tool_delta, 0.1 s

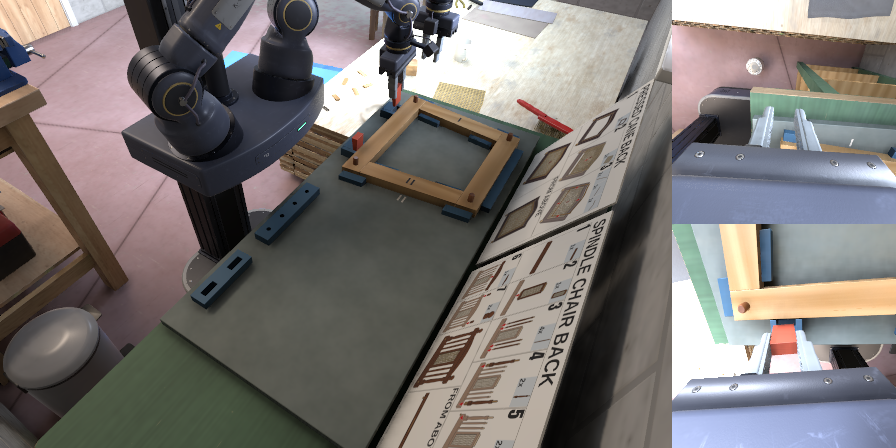R 158 615 1039, 7 99 10, -54 12 -83, 29. L 268 600 1195, 0 100 0, 84 0 -54, 26. Base. Camera 719, 0 74 67, 100 0 0

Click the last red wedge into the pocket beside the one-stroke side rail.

R500500509500500500490 L500500500 B500500500
